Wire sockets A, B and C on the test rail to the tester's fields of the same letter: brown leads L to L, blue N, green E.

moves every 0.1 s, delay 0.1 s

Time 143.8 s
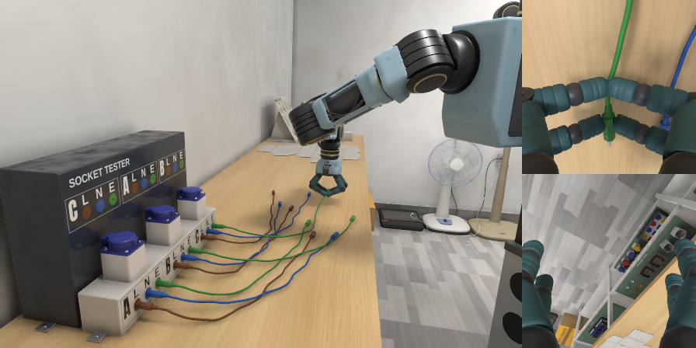C515 R676512538500600500404500472112t519434631i519566631m481566631r481434631e745468507 L555594545499600499404499528000t519505608i519493608m481490607r481511607e532525476

L456479440499483499500
L455480438499482500500
L455480437499481500500
L456480437499480500500
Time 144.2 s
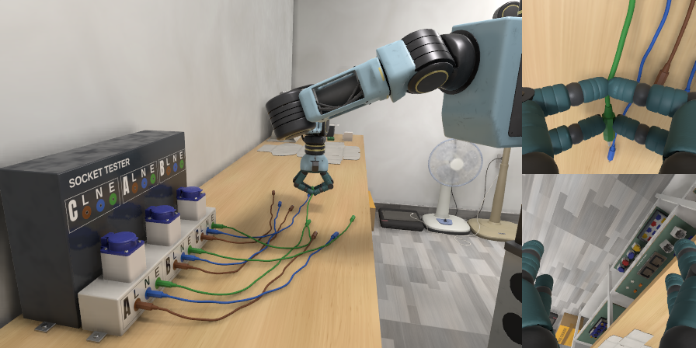C515 R676512538500600500404500472112t519434631i519566631m481566631r481434631e745468507 L540587524500600500400500508000t519505608i519493608m481490607r481511607e518519455

L456480438499479499500
L456481438499478499500
L455481438499477499500
L455480438500476500500
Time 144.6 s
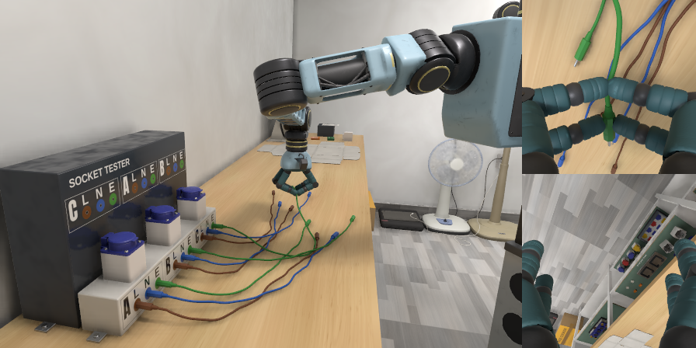C515 R676511538500600500404500472112t519434631i519566631m481566631r481434631e745468507 L524581503500600500402500482000t519505608i519493608m481490607r481511607e511504434

L456479438500476500500
L456479438500476500500e517445456
L456480438499476500500e520454463
L456480438499476500500e523461466
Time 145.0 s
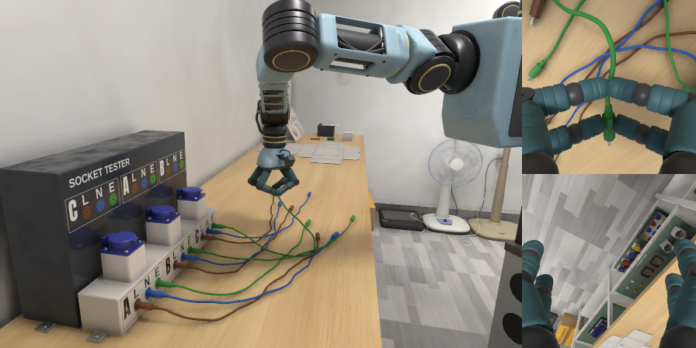C515 R676511538500600500404500472112t519434631i519566631m481566631r481434631e745468507 L508573481500600500411500455000t519505608i519493609m481490607r481511607e514482417

L456480438499476500500
L456480439500476500500
L456480439500477501500
L457480438500478501500
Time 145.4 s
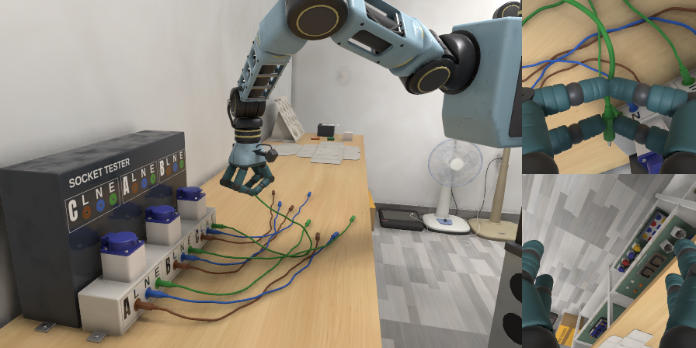C515 R676512538500600500404500472112t519434631i519566631m481566631r481434631e745468507 L492567459501600500428501431000t519505608i519493609m481490607r481511607e522470405

L457480438500479501500
L457480438499479500500
L456480439499480500500
L456481439499482500500
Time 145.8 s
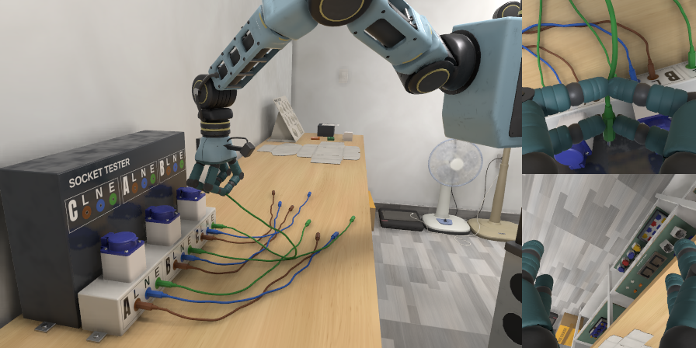C515 R676511538500600500404500472112t519434631i519566631m481566631r481434631e745468507 L477560438500600501448501414000t519505608i519493609m481490607r481511607e529465399

L457482441500484501500
L458486444499485501500
L460493455499488501500
L463502468499491501500
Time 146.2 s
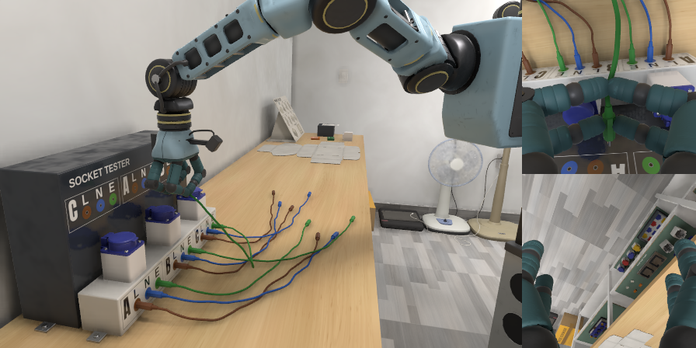C515 R676511538500600500404500472112t519434631i519566631m481566631r481434631e745468507 L461554417500600501467501406000t519505608i519493609m481490607r481511607e529468397

L471509483499495501500
L480512494
L490509500
hold
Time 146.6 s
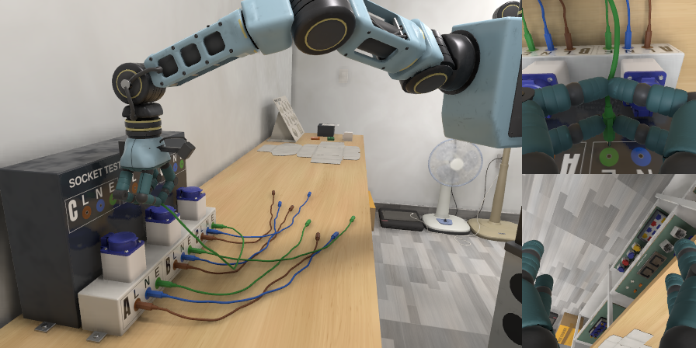C515 R676511538500600500404500472112t519434631i519566631m481566631r481434631e745468507 L451557411500600501472501404000t519505608i519493609m481490607r481511607e523475400

hold
hold
hold
L497499501499500499500
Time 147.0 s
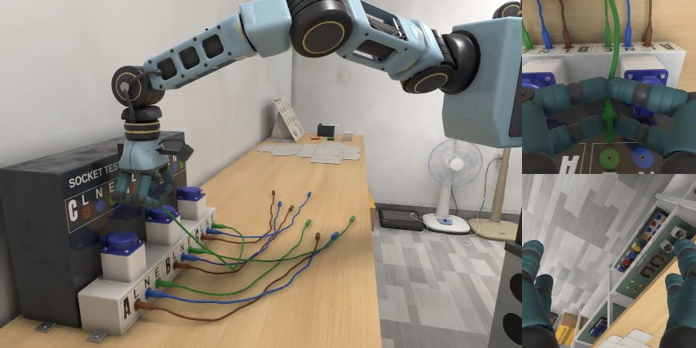C515 R676511538500600500404500472112t519434631i519566631m481566631r481434631e745468507 L451558411500600500472500404000t519505608i519493609m481490607r481511607e522476401

L493497502499499498500
L490497503499499498500
L490497503499499498500
L492498502
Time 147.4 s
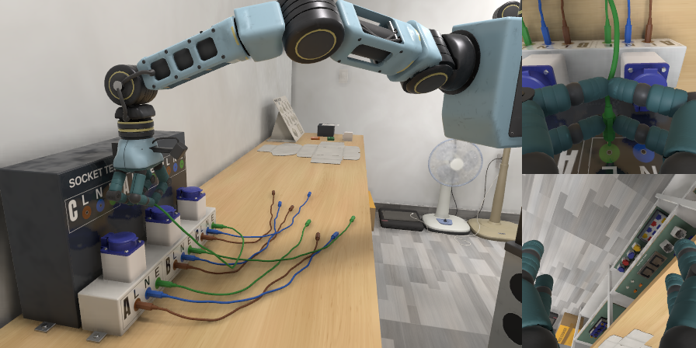C515 R676511538500600500404500472112t519434631i519566631m481566631r481434631e745468507 L448557412502600499473500404000t519505608i519493609m481490607r481511607e520478404

L495499501
L496499501
L496499501
L496499501
